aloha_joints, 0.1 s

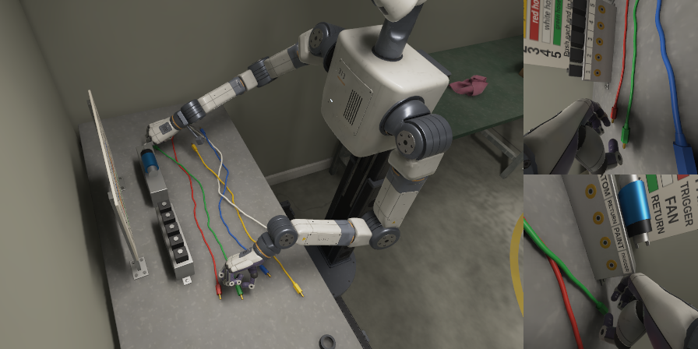R joints 20 43 -32 83 8 -38 9, 627 -408 22, 30 -46 -83, 92 36 13, 13, tips 17 27 106, 17 67 108, 6 44 74, -10 40 66, -22 39 60. L joints 0 8 -10 106 -12 -58 -27, 536 248 32, 29 54 -79, -87 49 2, 14, tips 18 -27 106, 17 -67 108, 6 -44 74, -10 -40 66, -21 -39 59. Torso joints 833. Base. Camera 716 612 1026, -32 -56 -76, -91 40 9
[-0.006, 0.145, -0.176, 1.857, -0.204, -1.017, -0.471, 0.14, 0.018, -0.027, 0.106, 0.017, -0.067, 0.108, 0.006, -0.044, 0.074, -0.010, -0.040, 0.066, -0.021, -0.039, 0.059, 0.342, 0.745, -0.558, 1.446, 0.133, -0.670, 0.153, 0.13, 0.017, 0.027, 0.106, 0.017, 0.067, 0.108, 0.006, 0.044, 0.074, -0.010, 0.040, 0.066, -0.022, 0.039, 0.060, 0.833, 0.000, 0.000, 0.000]

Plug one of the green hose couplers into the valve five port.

[0.010, 0.103, -0.216, 1.813, -0.404, -1.054, -0.282, 0.15, 0.017, -0.027, 0.106, 0.018, -0.068, 0.108, 0.006, -0.044, 0.075, -0.010, -0.040, 0.066, -0.021, -0.039, 0.059, 0.347, 0.733, -0.566, 1.447, 0.114, -0.686, 0.148, 0.13, 0.017, 0.027, 0.106, 0.018, 0.067, 0.107, 0.006, 0.044, 0.074, -0.010, 0.040, 0.066, -0.021, 0.039, 0.059, 0.832, 0.000, 0.000, 0.000]
